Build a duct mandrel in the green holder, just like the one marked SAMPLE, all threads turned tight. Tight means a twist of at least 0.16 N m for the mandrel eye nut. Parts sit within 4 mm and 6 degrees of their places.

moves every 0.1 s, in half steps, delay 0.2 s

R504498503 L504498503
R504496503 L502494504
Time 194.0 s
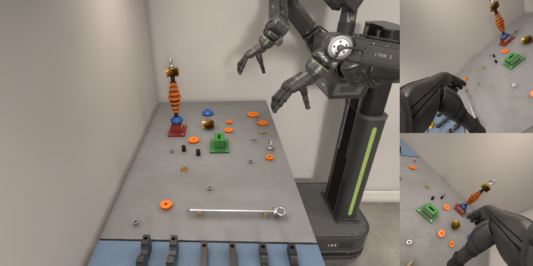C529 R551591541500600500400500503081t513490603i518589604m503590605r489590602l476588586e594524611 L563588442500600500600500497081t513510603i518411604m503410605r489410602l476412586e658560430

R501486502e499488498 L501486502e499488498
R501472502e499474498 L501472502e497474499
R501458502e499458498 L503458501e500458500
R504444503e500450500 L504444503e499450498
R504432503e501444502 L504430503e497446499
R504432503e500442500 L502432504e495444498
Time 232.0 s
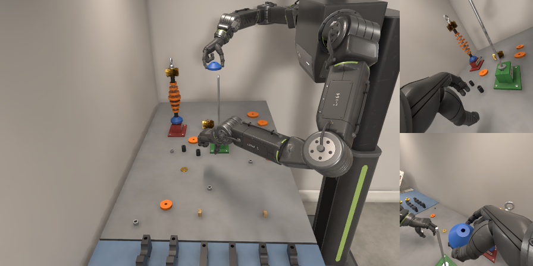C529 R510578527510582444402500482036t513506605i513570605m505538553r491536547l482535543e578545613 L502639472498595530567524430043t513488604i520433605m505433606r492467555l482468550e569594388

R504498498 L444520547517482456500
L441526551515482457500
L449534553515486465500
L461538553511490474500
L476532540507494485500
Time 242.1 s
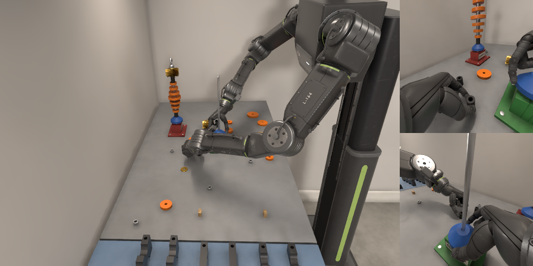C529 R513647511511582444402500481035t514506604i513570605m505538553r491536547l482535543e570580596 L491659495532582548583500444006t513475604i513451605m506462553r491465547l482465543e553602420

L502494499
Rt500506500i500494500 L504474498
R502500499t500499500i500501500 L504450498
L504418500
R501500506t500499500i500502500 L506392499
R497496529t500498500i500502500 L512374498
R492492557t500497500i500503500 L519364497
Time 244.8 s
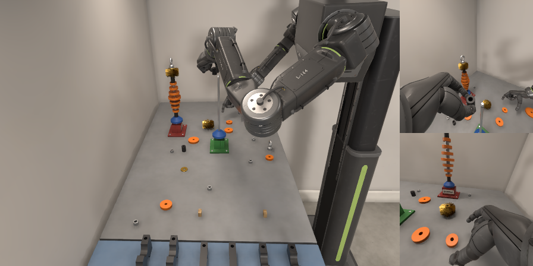C529 R532650571481582446405500532049t513497604i513581605m505537562r491534556l482533550e615567610 L509576504532582548583500444006t513475604i513451605m506462553r491465547l482465543e533573404

R497512486t500507500i500494500 L510498510e492490507
R490526474t500512500i500488500 L518500524e485482510
R486538467t500512500i500488500 L523502533e484484516
R487542468t500503500i500497500 L523506533
R493542474t500508500i500493500m500500498r500500498l500500499 L517508523
R496534480t500503500i500497500m500499500r501500500l501500500 L511510512
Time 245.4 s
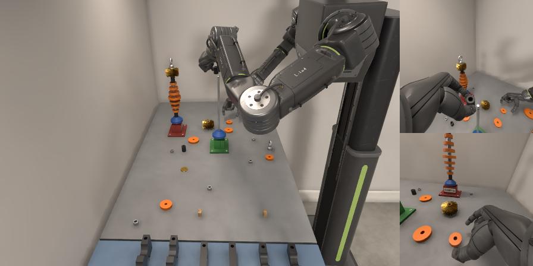C529 R531653568481582446405500532033t513508604i513570605m505537562r491534556l482533550e614571608 L511576507532582548583500444006t513475604i513451605m506462553r491465547l482465543e532571405

R499522487t500499500i500499500m500500501r500500501 L506510503
Rt500504500i500496500m500500501r500500501 L504510500
Rt500501500i500501500 L504510498
Rt500501500i500501500 L503510496
hold
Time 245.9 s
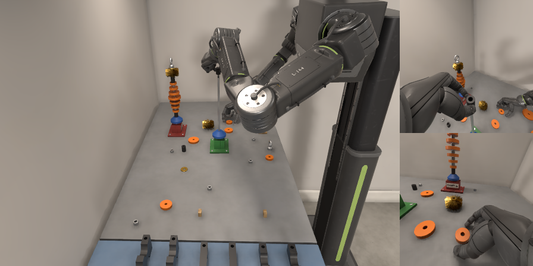C529 R530660565481582446405500532028t512511604i513566605m505537562r492534556l483533550e613578605 L513578510532582548583500444006t513475604i513451605m506462553r491465547l482465543e531572407

hold
Li502510497r500499500
hold
Rt500499500
Rt499499500
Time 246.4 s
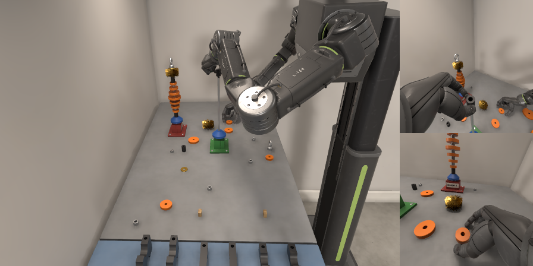C529 R530660565481582446405500532027t513513604i513567605m505537562r492534556l483533550e613578605 L513580510532582548583500444006t513475604i513451605m506462553r491464547l482465543e532573407

R501500497t500502500i500497500 L502504499
Rt500505500i500495500 L502530499
R499500498 L502562499
Ri500495500 L501598497
Rt499504500i499495500 L501624497
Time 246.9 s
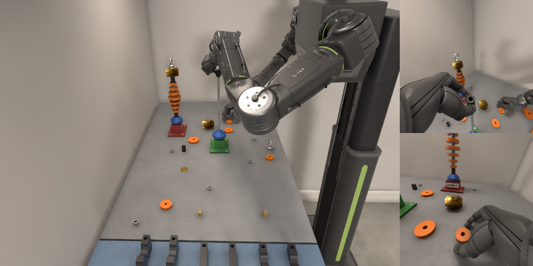C529 R530660565481582446405500532024t513514605i513565605m505537562r492534556l483533550e613578605 L513581510532582548583500444006t513475604i514450606m506462553r491464547l482465543e532573407

Rt499504500i499495500 L503640496
Rt499504500i500494500 L504646498
Rt499502500i500496500 L504648498
Rt500504499i501494499r500500499 L504648498
Rt500509498i501490497m500500498r500500498l500500498 L504644498e536540508
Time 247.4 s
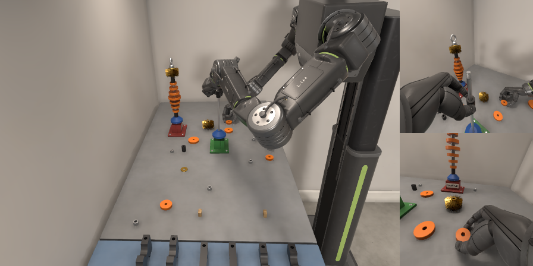C529 R529660565481582446405500532017t513519605i512560606m505537562r492534556l483533550e613578605 L512604510532582548583500444006t513475604i514450606m506462553r491464547l482465543e540584405

Rt501512497i502487496m500500497r500500497 L503634496
Ri501488497l500500498 L503610496
Rt500513497i501488497m500500497r500500498l501500498 L503584496
Rr500500498 L502550499
Rm500500497r500500498l500500498
